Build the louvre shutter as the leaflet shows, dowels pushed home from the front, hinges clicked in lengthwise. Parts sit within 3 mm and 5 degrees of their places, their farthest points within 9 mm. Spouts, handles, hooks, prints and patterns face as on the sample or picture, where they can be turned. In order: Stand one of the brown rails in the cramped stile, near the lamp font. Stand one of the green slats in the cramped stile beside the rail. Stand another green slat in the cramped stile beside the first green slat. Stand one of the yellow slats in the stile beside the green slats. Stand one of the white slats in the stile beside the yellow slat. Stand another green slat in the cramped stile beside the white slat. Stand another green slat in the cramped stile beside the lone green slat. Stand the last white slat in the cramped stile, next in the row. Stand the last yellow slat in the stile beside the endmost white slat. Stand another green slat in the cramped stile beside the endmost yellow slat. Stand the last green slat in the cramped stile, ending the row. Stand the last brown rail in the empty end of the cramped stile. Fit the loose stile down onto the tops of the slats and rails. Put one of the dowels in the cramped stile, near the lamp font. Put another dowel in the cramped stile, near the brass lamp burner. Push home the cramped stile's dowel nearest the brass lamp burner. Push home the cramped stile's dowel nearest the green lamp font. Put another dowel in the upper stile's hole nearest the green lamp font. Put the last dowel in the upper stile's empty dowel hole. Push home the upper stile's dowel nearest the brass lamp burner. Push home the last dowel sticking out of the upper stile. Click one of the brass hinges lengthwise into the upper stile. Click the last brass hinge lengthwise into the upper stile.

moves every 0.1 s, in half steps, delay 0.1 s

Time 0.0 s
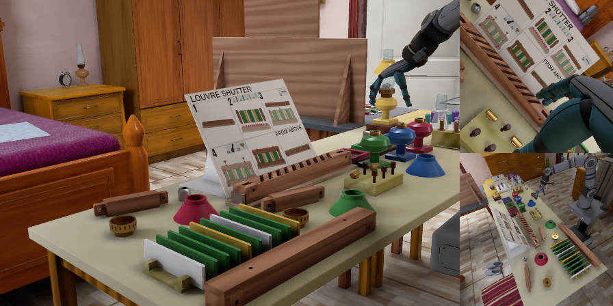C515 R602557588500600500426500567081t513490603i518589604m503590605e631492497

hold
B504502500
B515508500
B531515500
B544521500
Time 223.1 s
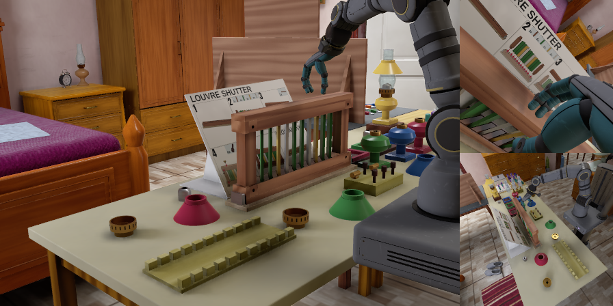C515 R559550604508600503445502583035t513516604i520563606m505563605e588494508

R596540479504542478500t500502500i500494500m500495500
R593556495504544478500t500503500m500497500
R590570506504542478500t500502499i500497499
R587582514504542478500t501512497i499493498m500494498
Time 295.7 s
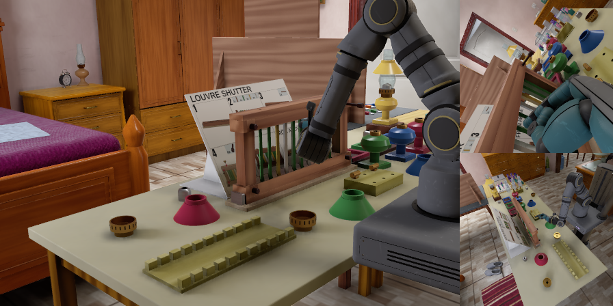C515 R547568584455485588585525547000t517537568i514541605m505536562e578502519

R604500590512496475500e537506536
R606502590512496475500
R604502588512496475500
R604500588512498475500
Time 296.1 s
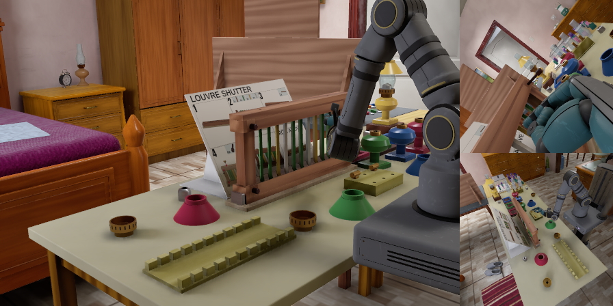C515 R565568599451485586586508551000t517537568i514541605m505536562e584503525

R604500588512498475500
R606500588512498475500
R606500588512498475500
R602500588512496475500
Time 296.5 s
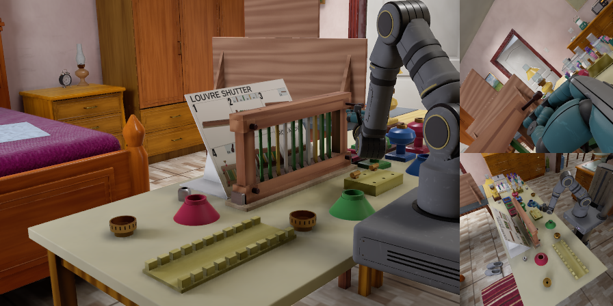C515 R583568615447486584585491552000t517537568i514541605m505536562e589507532

R593500583512496477500
R577500576510498481500
R547500559507500487500
R518498540503500492500
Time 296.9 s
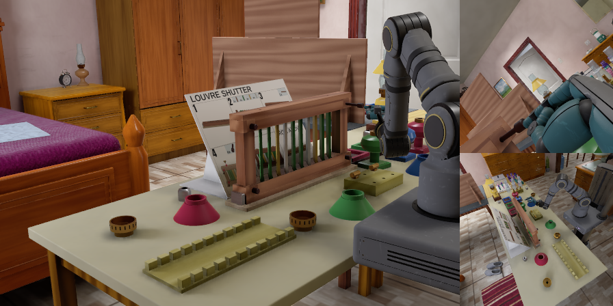C515 R599568628444488582582477552000t517537568i514541605m505536562e594513541

R500498520
hold
hold
hold
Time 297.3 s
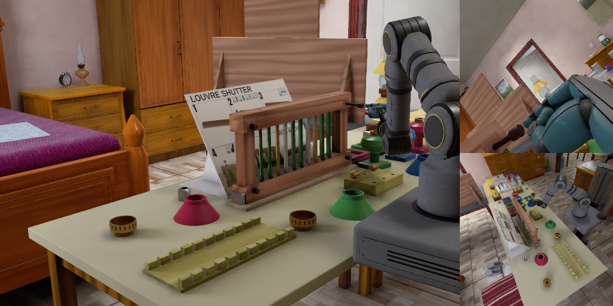C515 R600568632444489582581474552000t518537568i514541605m505536562e595516543

hold
hold
R498500500
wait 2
R494502503
R489502509
R480502516
R476500520
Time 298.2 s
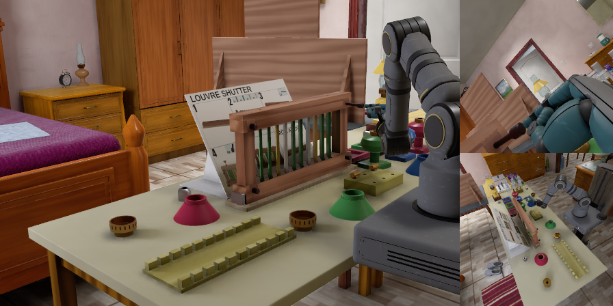C515 R599569633444489582581474552000t517537568i514541605m505536562e594516543

R478498516
R481498514
R483500512i500499500
hold
